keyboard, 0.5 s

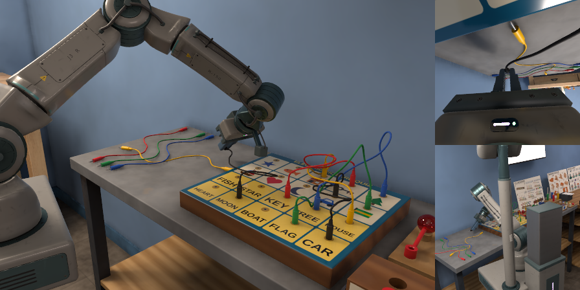R 21 349 962, -39 68 62, -84 0 -54, 10. Base. Camera 1222, 0 34 94, 100 0 0

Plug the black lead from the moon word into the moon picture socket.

> d36 r98 s42 k15 q7 l11 x4
